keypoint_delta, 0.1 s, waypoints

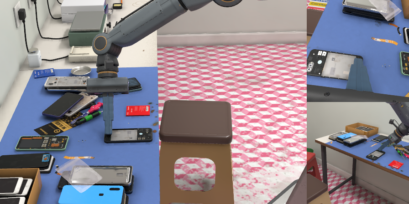R -164 864 1346, 1 79 -62, -100 0 -1, 0. Camera 892, -1 49 87, 100 3 0

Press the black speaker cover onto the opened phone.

R500509498505501500496501500
